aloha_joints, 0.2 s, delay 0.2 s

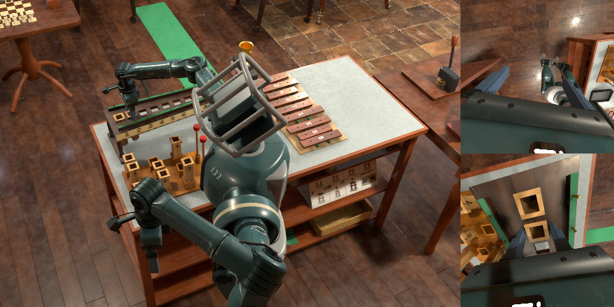R joints 81 74 -94 61 -86 78 -35, 432 -611 182, 0 0 -100, 37 -93 0, 50. L joints 3 126 31 117 -43 99 -140, 292 297 511, 0 0 -100, 0 -100 0, 110. Torso joints 494. Base. Camera 194 1023 1577, -8 -70 -71, -100 9 2
[0.053, 2.196, 0.539, 2.036, -0.742, 1.721, -2.449, 1.00, 1.418, 1.299, -1.642, 1.067, -1.504, 1.358, -0.618, 0.45, 0.494, 0.000, 0.000, 0.000]

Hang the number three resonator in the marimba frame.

[0.054, 2.196, 0.539, 2.036, -0.742, 1.722, -2.449, 1.00, 1.515, 1.392, -1.590, 1.267, -1.554, 1.496, -0.306, 0.52, 0.494, 0.000, 0.000, 0.000]
